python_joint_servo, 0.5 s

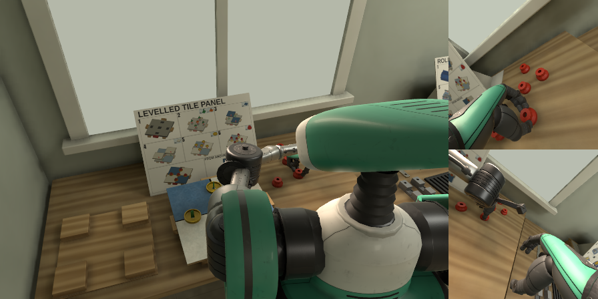R joints 133 87 -122 133 -111 64 -136, 441 -275 156, 0 1 -100, 99 10 0, 64, tips 15 7 124, 24 86 126, 7 87 125, -10 41 66, -22 39 59. L joints 87 -3 -96 62 46 -87 102, 583 -71 26, 1 0 -100, -86 -51 -1, 23, tips 15 -26 124, 23 -64 125, 6 -64 125, -10 -40 61, -21 -40 55. Torso joints 250. Base. Camera -300 258 798, 80 -5 -60, -6 -100 0
right.servo_j([2.314, 1.526, -2.124, 2.313, -1.935, 1.109, -2.365])
right.gripper.move(0.064)
right.move_thumb(0.015, 0.007, 0.124)
right.move_index(0.024, 0.086, 0.126)
right.move_middle(0.007, 0.087, 0.125)
right.move_ring(-0.010, 0.041, 0.066)
right.move_little(-0.022, 0.039, 0.059)
left.servo_j([1.516, -0.059, -1.671, 1.090, 0.806, -1.517, 1.772])
left.gripper.move(0.023)
left.move_thumb(0.015, -0.026, 0.124)
left.move_index(0.023, -0.064, 0.125)
left.move_middle(0.006, -0.064, 0.125)
left.move_ring(-0.010, -0.040, 0.061)
left.move_little(-0.021, -0.040, 0.055)
torso.move(0.250)
base.move(0.000, 0.000, 0.000)

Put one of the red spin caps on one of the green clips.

right.servo_j([2.311, 1.524, -2.126, 2.313, -1.939, 1.106, -2.363])
right.move_thumb(0.015, 0.008, 0.124)
right.move_ring(-0.010, 0.041, 0.065)
left.servo_j([1.552, -0.011, -1.588, 1.175, 0.804, -1.615, 1.749])
left.gripper.move(0.009)
left.move_thumb(0.016, -0.033, 0.123)
left.move_index(0.023, -0.061, 0.124)
left.move_middle(0.006, -0.061, 0.124)
left.move_ring(-0.010, -0.041, 0.058)
left.move_little(-0.021, -0.040, 0.052)
torso.move(0.251)
